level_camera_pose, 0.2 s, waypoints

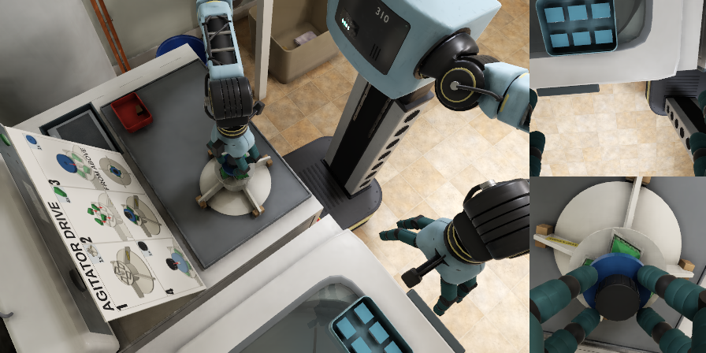R -35 747 394, 0 100 -1, 78 0 -63, 28, tips 19 -22 131, 19 22 131, -19 23 131, -19 -22 131. L 272 582 128, 0 100 0, -51 0 86, 112, tips 19 66 131, 19 -66 131, -19 -66 131, -19 66 131. Base. Camera 882, 4 90 43, 100 -4 0
R491687349500600499578500437028t500500500i500500500m500500500r500500500 L568646282500600500449500586112t500500500i500500500m500500500r500500500 B500500500

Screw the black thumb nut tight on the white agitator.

R491687349500600500600500496028
